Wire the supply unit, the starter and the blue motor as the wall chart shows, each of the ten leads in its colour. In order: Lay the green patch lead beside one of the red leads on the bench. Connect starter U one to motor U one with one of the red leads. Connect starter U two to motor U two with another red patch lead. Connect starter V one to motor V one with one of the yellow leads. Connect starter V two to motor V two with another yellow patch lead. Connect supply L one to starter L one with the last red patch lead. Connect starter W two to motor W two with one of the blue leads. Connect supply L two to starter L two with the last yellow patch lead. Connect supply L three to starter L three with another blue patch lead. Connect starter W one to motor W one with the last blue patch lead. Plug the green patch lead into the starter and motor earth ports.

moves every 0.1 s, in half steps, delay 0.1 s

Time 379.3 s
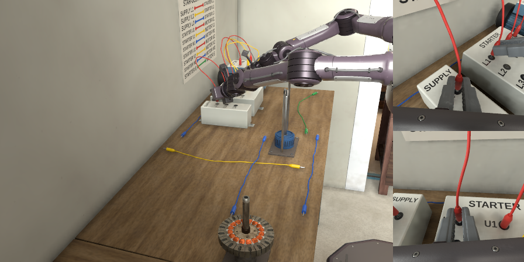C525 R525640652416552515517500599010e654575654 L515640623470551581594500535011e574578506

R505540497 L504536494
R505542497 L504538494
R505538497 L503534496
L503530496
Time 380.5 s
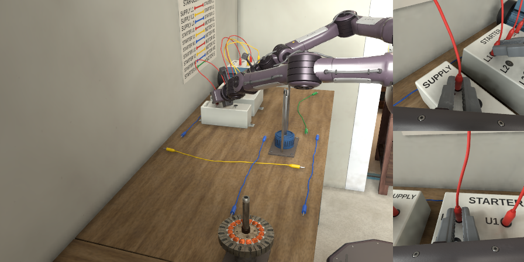C525 R525643652416553514517500599010e654576654 L515643623471551581594500534011e574579506

hold
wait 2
L503494496
hold
hold
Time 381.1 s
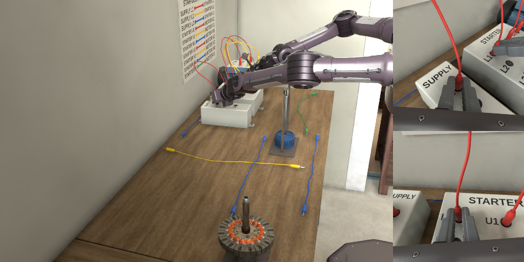C525 R525643652416553514517500599010e654576654 L515643623471552580594500535011e574579506

R504496498500500500512 L503496496500500500510
R504498498
L505498496
hold
L502500495
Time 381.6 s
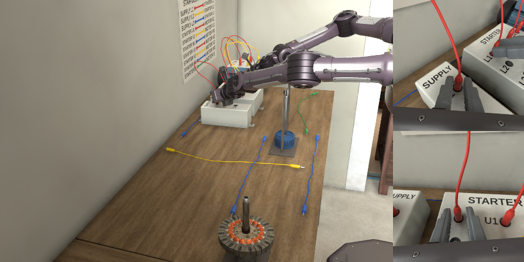C525 R526643652416553514517500599022e654576654 L515643624471552580594500535021e574579506

R502498495 L501498493
R511488495 L506490486498502501500
R521476492500498496500 L515478471495506498500
R538468486499494489500e517472507 L530468443484516494500
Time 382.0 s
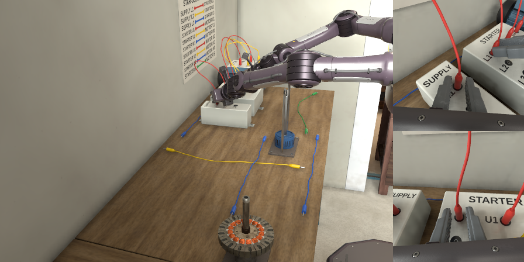C525 R526642651417553514517500599022e655576654 L516642622471552580594500534021e574577505

R548462479498488483500 L543464419472528494500
R551466477498484477500 L549468405462538494500
R547474477498484474500 L554476400455542495500
R543480479499482471500 L553482403452542497500
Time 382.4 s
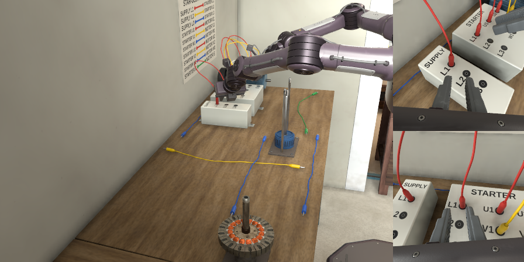C525 R536635648423563507509500600022e661569657 L524635607488567573599501516021e572562494

R540484478499482471500 L553484407452544501500e520440508
R540484478501482470500 L552486410453544505500e522448518
R538486477501482470500 L549488414455544509500e523454524
R532488480501484475500 L543488423461538510500e519464526
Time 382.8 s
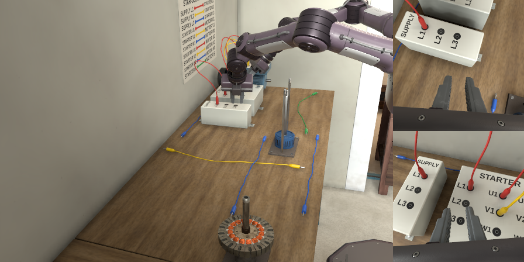C525 R543632644435576499498499600022e662563656 L533632590504586550599503487021e576548493

R525492483504488480500 L536492438467532510500e519472524
R517494489502492486500 L525496456477522507500e515480522
R510496493500494491500 L515496472485514505500e508490516
L509498487
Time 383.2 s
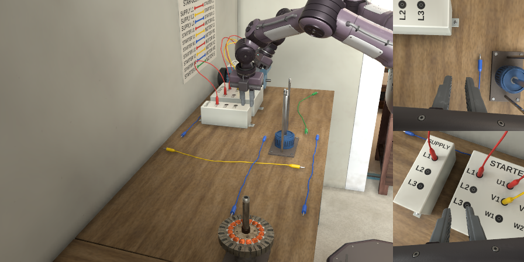C525 R550630641450586494486499599022e659559654 L542630574507597523592503460021e580540495

R503498496502500499500
hold
hold
hold
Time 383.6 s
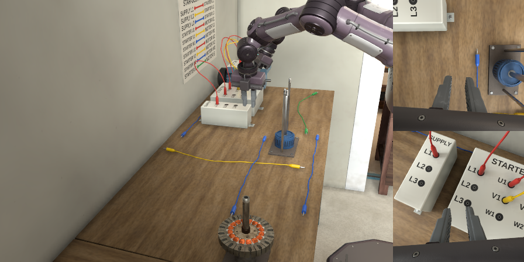C525 R550630641451587493485499599022e658558654 L543630573506598519590503457021e580539496

hold
L501500497
hold
L501500497
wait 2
B500500501
B501504509
B502511524
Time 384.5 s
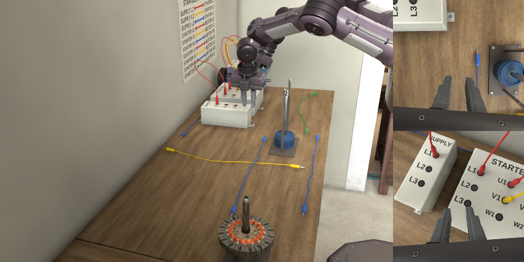C525 R550630641451587494485499599022e658558654 L543630573506598519590502457021e580539496

L499500494 B502518540
B503524554
B504529563
B504530567
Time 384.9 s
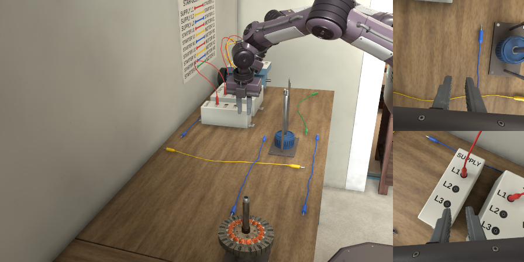C525 R535630619452587488474499597022e641558644 L535631551504598520595502468021e581539478

B503529565
B503526560
B503522549
B502515535
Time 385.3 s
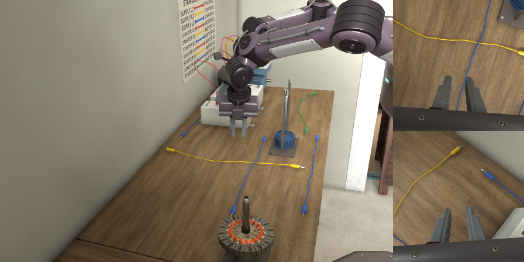C525 R514630576456587479456499590022e613558623 L527631510500598521599502487021e587539448

B501508518
hold
hold
hold
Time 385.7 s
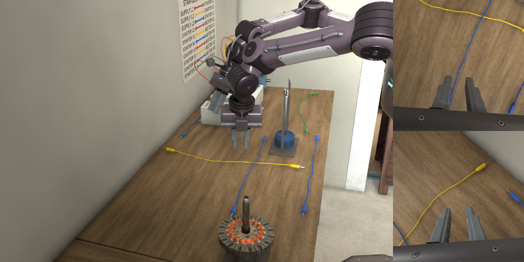C525 R509630561457587477450499587022e605558614 L527630495499598521600502494021e590539438

hold
hold
hold
hold
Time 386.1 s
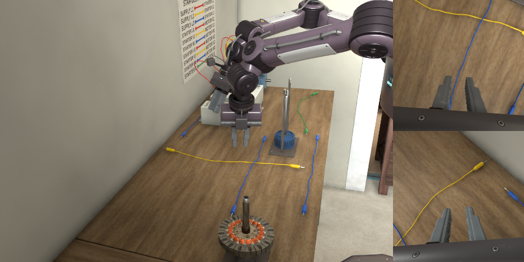C525 R509630562457587476450499587022e605558614 L527630497499598520600502493021e590539438

hold
R504498500 L504498498500500500506
R513500500504496494500 L500500491496504500500
R529502504509492487500 L497504481489510501500e494506525
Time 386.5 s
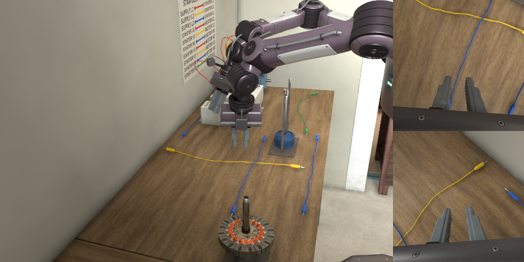C525 R509630562457587476450499587022e605558614 L527630496499598520600502494021e590539438

R551508508516486474500 L497508470479520503500e491510540
R573512513526478463500 L495512458469528504500e490512552
R587516518533474457500 L491514451461534508500e489516554
R594520519538472455500e461462434 L490520447459536511500e492520546
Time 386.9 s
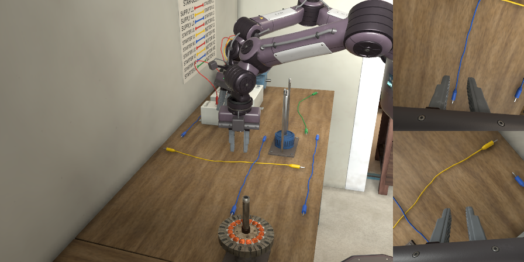C525 R520632564476596484441499581022e602554610 L526632490499600505598502479027e589540445

R596526520542472455500e460458419 L491526444460538513500e496512538
R596526520543472457500e461456408 L491528444461538517500e499504530
R596534520545472460500e461464399 L491534444461536521500e495512512
R592542520547474464500e461480392 L492542448464534522500e488526499
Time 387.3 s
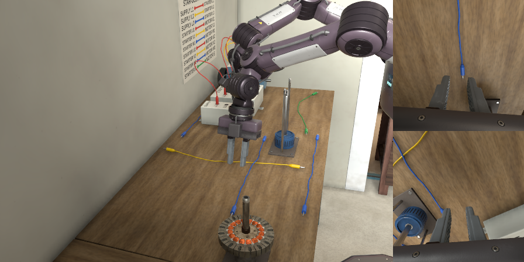C525 R540638569509599511425500566022e595545595 L523638479487596477588501452027e588541452

R577550516541478471500e463504402 L495552458471530519500e486534494
R557554512531482478500e468526425 L496556469479524517500e486534498
R532546507518490487500e475532454 L498546483489514510500e487532502
R515532504507496496500e484526477 L502530495495504504500e489528501
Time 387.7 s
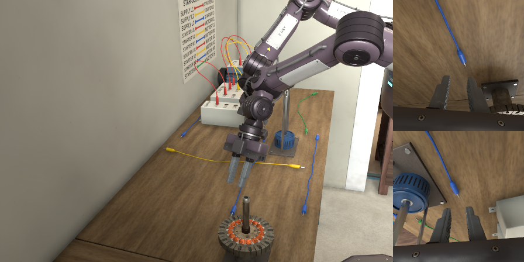C525 R555647572525588540415500553022e588544577 L521647470468587463576500435027e586547450

R507516501 L504514498
R504504500500500500500
R504498498
hold
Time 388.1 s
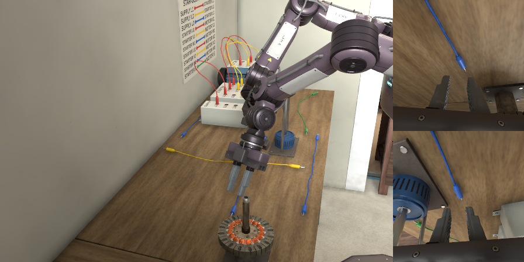C525 R557653573527585546414500551022e587547574 L521653469464585461573500432027e585550450

hold
hold
L502498499
R501498502
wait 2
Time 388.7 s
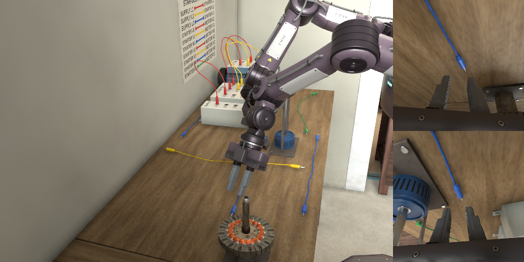C525 R557653573527585546414500551022e587547574 L521653469464585461573500432027e585550450

hold
R504510498 L500510496
R504522500 L499522494
R505534502500498500500 L498534492e489536496
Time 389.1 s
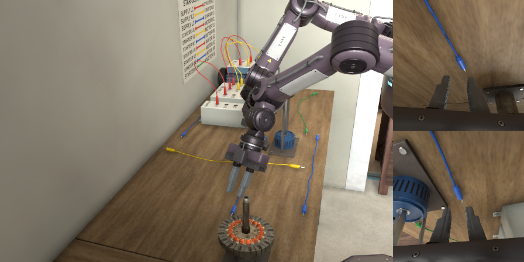C525 R558655573527585546414500551022e586547574 L520655469464585461573500432027e584550450

R505540502 L496540491e487548491
R504540500 L498540492e488548490
R505534497 L500532496e490546489
R504522498 L501522497
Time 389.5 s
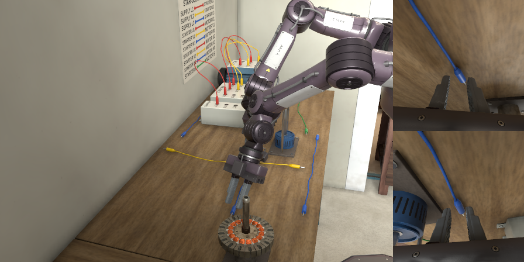C525 R558663573527585546413500550022e584553574 L519663467464585461573500432027e582558448

R502512499 L501512497
L504504498
hold
hold
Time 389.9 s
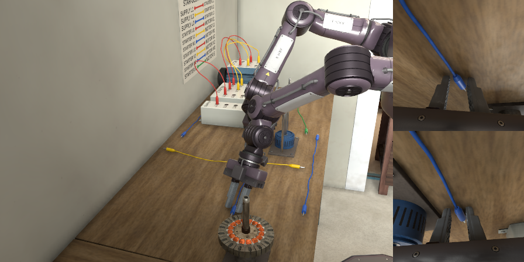C525 R558666573526585546413500550022e584555573 L519666467464585461573500432027e582562448

R504502500500500500478 L502502499500500500474
L502500499
R504500500
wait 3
L502500499
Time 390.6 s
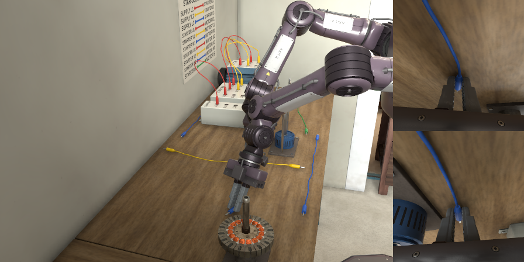C525 R558666573526585546413500550011e584555573 L519666467464585461573500432010e582562448

hold
hold
R499486498498500501500 L505488506502498499500
R495470498496500502500 L508472516503496496500
R484442508488500508500 L509450536512486492500
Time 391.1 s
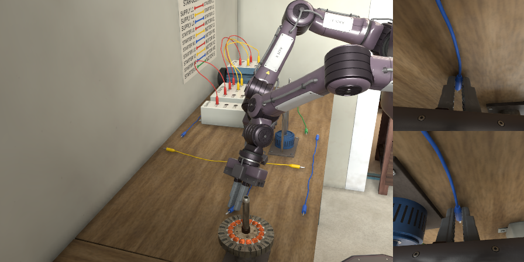C525 R558665573526585545413500550011e584554574 L519665467464585461574500432010e582562448

R475420521480502514500 L511436559520476486500
R468408536472502520500 L511432577527468482500e504486545
R466406544469502522500 L507434588532462480500e507490559
R464408549466502526500e579474606 L505436591538458482500e507490559
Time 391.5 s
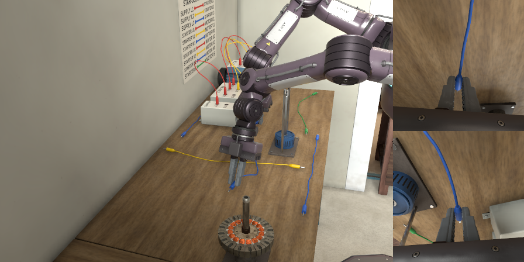C525 R551647579515594530414498551011e593542588 L521651482482594471586501449010e583557452

R463412552466504526500e580494604 L504442589539458485500e509496551
R464416553466504526500e576512592 L503446588541458489500e506498535
R463418552466504526500e569524578 L502448586542458491500e503500516
R464420553467504527500 L502450586542456495500
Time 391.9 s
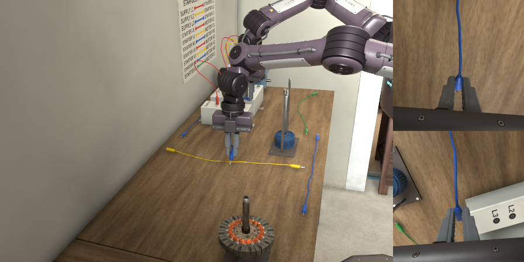C525 R543628590497600504416495554011e611539611 L521639502498600497598502479010e584555462

R464420553467504527500 L503454588544456499500
R466422552467504527500e544534541 L503456588544458503500
R466424552467506527500e534534532 L500454587543458506500
R465426555467506527500 L501456589542456508500
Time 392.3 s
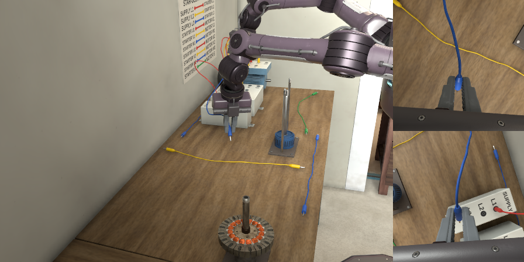C525 R534611603476595478419492558011e625546623 L521628522494596528599503513010e583555455

R464424553467506527500 L499456589542456513500
R466426552469506528500 L498456588539458516500
R465428551469506528500e496522506 L497456586538458519500
R471438545472506525500e490516503 L499462576534462519500e494538501
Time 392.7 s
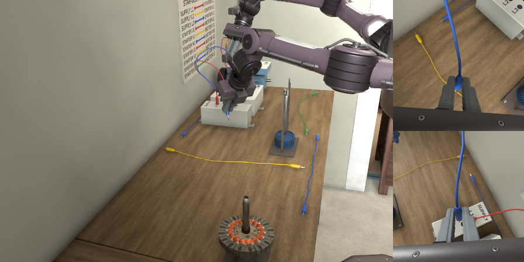C525 R526595615456579458423491563011e631551628 L520619542472582549589503545010e582561446

R476450538477504520500 L499468563528470515500e495534512
R483464524485504514500 L501478542520480513500
R492478511491502509500 L501486524511486508500
R498488501 L503492510504494505500
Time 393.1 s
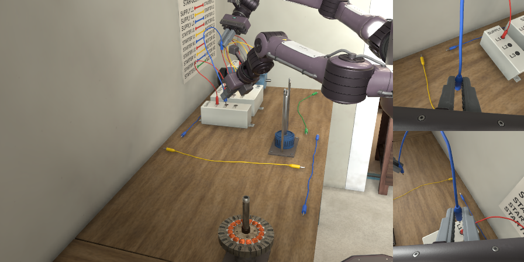C525 R521586623445566448426491567011e630553628 L520613554453569555578502563010e581567446

R502494499
hold
hold
hold
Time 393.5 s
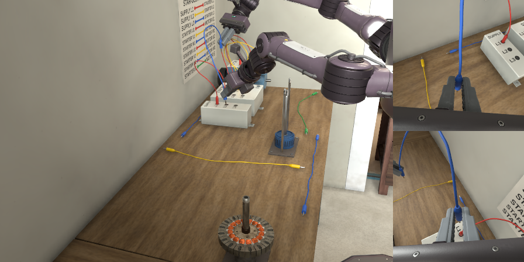C525 R521585623444565448426491567011e630553628 L520613555452568555577502564010e581567447

hold
R505498496 L503498496
R505498493 L502498495
hold
hold
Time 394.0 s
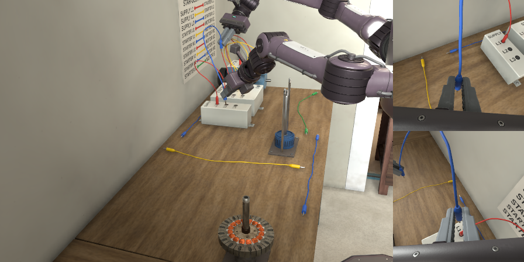C525 R521585623444565448426491567011e630553628 L519613555452568555577502564010e581567446

hold
B499498500
B498494500
B495487500
B492480500
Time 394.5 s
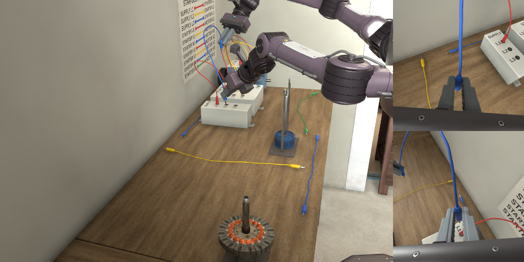C525 R521585623444565448426491567011e631553629 L520613556452568555577502564010e581567447

B490474500
R506498504498502501500 L505498502 B488468499
B485462499
R503498496 B483458500
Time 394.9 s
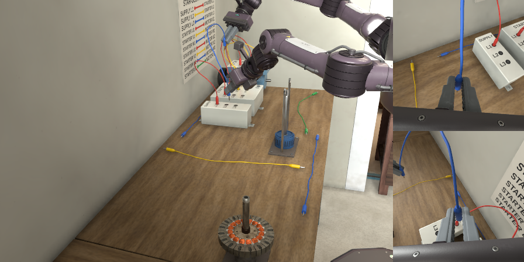C525 R526585635444564448427491568011e635553641 L524613567452568555577502564010e585567459

B482454500
B481450500
B480447499
B479445499
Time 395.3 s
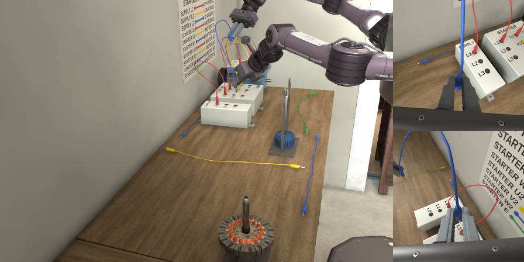C525 R533585655444564448427491568011e643554661 L532613587452568555577502564010e593567479

B478444499
B478443500
B478444500
B479445499
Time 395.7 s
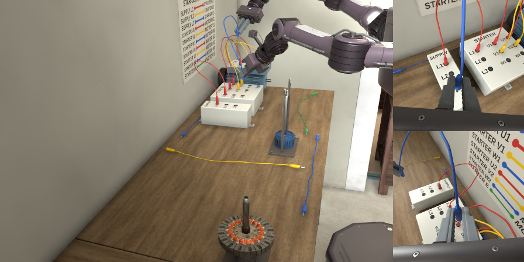C525 R542585677444564448427491568011e653554686 L540613609452568555577502564010e602567504

B480447499
B481450500
B482454500
B483458499
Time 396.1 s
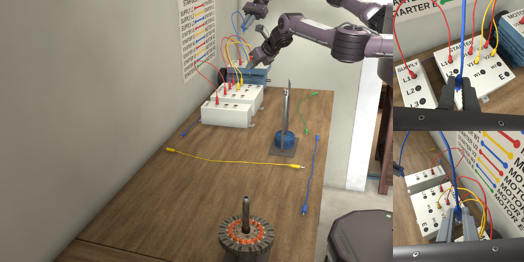C525 R552585704444564448427491568011e662554709 L550613636452568555577503564010e611567527

B485463499
B488468500
B491474500
B493481500
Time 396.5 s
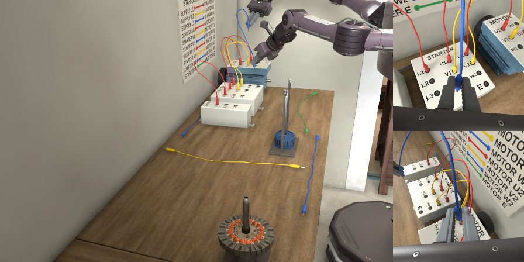C525 R559585721443564448427491568011e669554726 L557613653452568556577503564010e618567544

B495487500
hold
hold
hold
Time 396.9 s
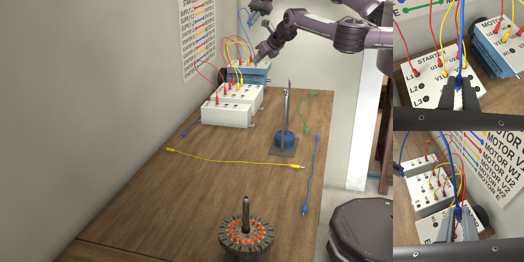C525 R561585727444564448427491568011e671553732 L559613659452568555577503564010e620567550

hold
hold
hold
hold
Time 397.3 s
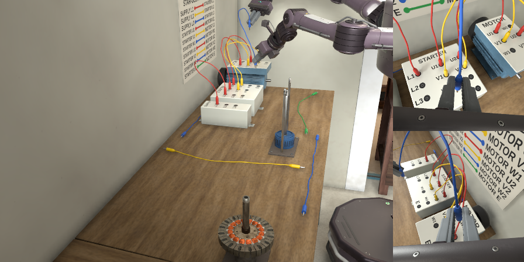C525 R561585726444564448427491568011e671554732 L559613659452568556577502563010e620567550

hold
hold
R501506506498498501500 L504498507504496503500
R500520518494498501500 L503500521507492505500
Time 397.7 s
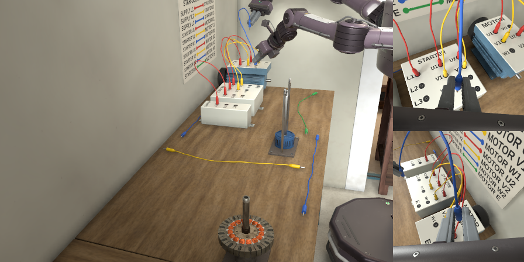C525 R561585727444564448428491568011e671554732 L559613659452568556577502563010e620567550

R495542536487496502500 L502504541513488509500
R493562550482494504500 L500506558518482514500
R492578553482494504500 L497516562518480514500
R492590544485494505500 L494526556516482514500
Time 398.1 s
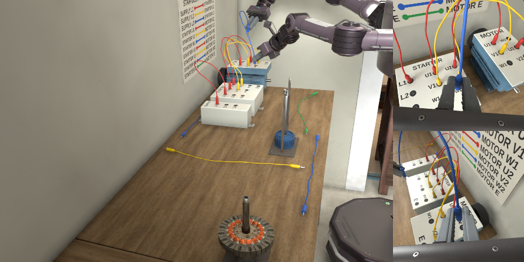C525 R559594734445558441425496566011e665556730 L559614667443560556571501571010e620571555

R494594514491496504500 L493546537510488511500
R494592483496500502500 L491564518
R489564454 L494562505
R484532441 L500552500
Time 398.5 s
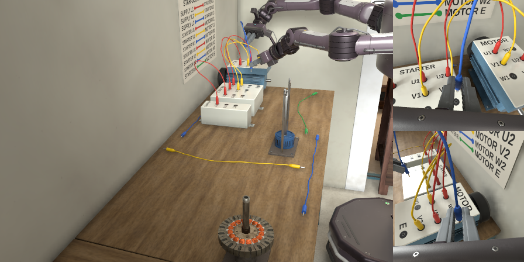C525 R557615739446552434423500564011e659566729 L557624677434552555564500577010e621578564

R488510448 L501534497
R494500465 L501518497
R498496483 L504508500
hold
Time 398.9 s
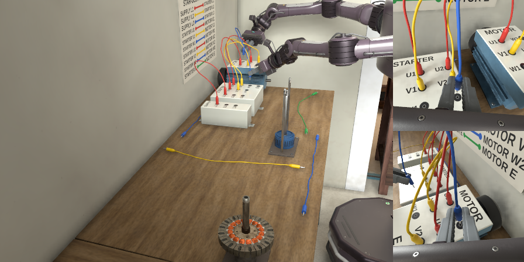C525 R554619729445552435423500564011e662570731 L556633677434551555564500577010e621582565

hold
hold
hold
hold
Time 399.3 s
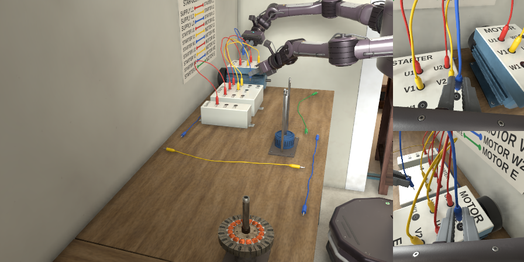C525 R553619729445552435423500564011e662570731 L556633678434551555564500577010e621582565

L503496496
hold
hold
hold
R503502496 L502504499
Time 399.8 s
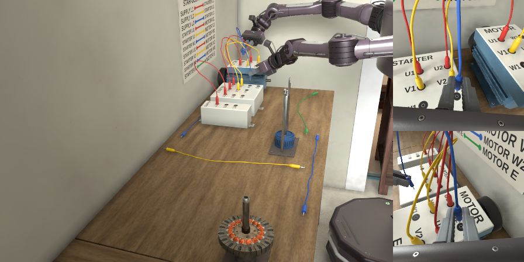C525 R553619729445552435423500564011e662570731 L556633677434551555564500577010e621582565

R504508498 L502510499
R504512498 L502516499
R502512499 L502516499
R502514499 L502518499
